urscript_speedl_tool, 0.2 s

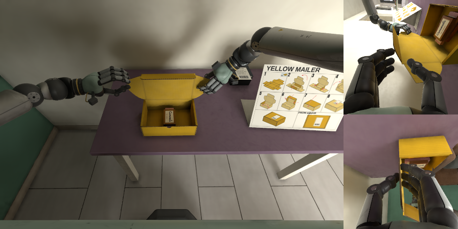R 145 494 543, -63 78 0, 2 1 -100, 0, tips 0 -9 144, 23 7 146, 0 7 146, -23 7 146. L -180 400 467, 95 13 30, -14 99 1, 28, tips 0 23 145, 23 -22 147, 0 -22 146, -23 -22 146. Base. Head 0 52. Camera 657, 0 79 61, 100 0 0

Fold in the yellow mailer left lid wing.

speedl(in_tool([0.002, -0.003, 0.001, 0.00, 0.00, 0.00]), a=5) # right
rq_move(255) # right
set_thumb([0.000, 0.000, 0.000]) # right
set_index([0.000, 0.000, 0.000]) # right
set_middle([0.000, 0.000, 0.000]) # right
set_ring([0.000, 0.000, 0.000]) # right
speedl(in_tool([-0.048, 0.018, -0.057, -0.21, 0.48, 0.92]), a=5) # left
rq_move(199) # left
set_thumb([0.000, 0.000, 0.000]) # left
set_index([0.000, 0.000, 0.000]) # left
set_middle([0.000, 0.000, 0.000]) # left
set_ring([0.000, 0.000, 0.000]) # left
set_base([0.000, 0.000, 0.00])
set_head([0.00, 0.00])
